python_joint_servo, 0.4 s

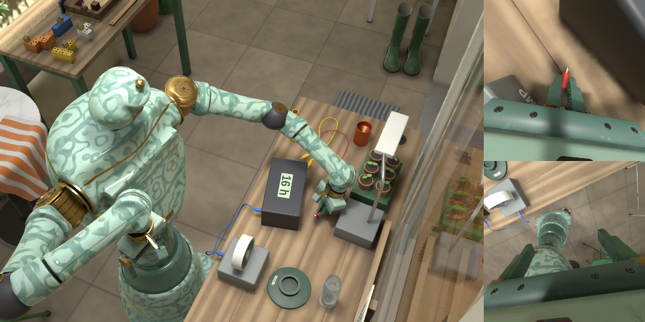R joints 135 52 -97 129 -94 116 -142, 301 -198 404, 0 0 -100, 0 -100 0, 110. L joints 67 41 -82 50 121 -93 -93, 514 367 21, -15 -20 -97, -81 59 1, 11. Torso joints 416. Base. Camera 821 -502 1511, -36 48 -80, 82 57 -2
right.servo_j([2.350, 0.906, -1.693, 2.243, -1.633, 2.027, -2.485])
right.gripper.move(0.110)
left.servo_j([1.175, 0.707, -1.425, 0.864, 2.114, -1.617, -1.622])
left.gripper.move(0.011)
torso.move(0.416)
base.move(0.000, 0.000, 0.000)

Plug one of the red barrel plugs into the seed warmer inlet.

right.servo_j([2.346, 0.907, -1.695, 2.245, -1.635, 2.023, -2.483])
left.servo_j([1.219, 0.914, -1.444, 1.129, 2.124, -1.507, -1.238])
left.gripper.move(0.000)
torso.move(0.417)
